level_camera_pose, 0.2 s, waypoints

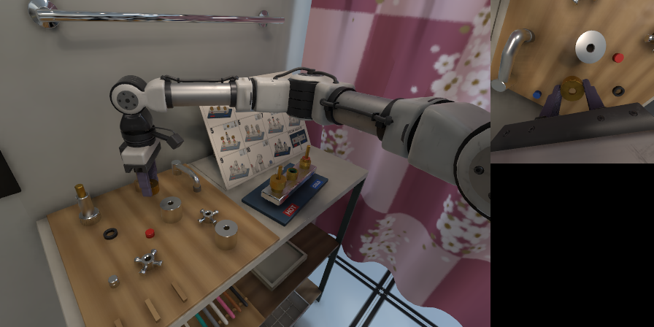R -215 382 493, 2 100 0, 2 0 -100, 40. Base. Camera 451, 3 53 85, 100 -5 0
R446596373502600500502500400040 B500500500

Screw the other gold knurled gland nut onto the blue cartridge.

R456588377502600499524499403031
